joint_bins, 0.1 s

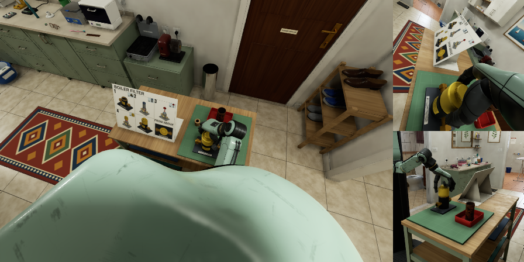R joints -20 0 114 31 -92 -52, 426 252 1019, 1 0 -100, 18 98 0, 84, tips 19 4 149, 31 107 150, 9 107 150, -13 49 79. Torso joints 837. Camera 80 43 1800, 37 32 -87, 65 -76 0

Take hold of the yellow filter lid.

128 136 118 135 113 105 186 128 128 128 128 128 128 128 128 128 128 128 128 128
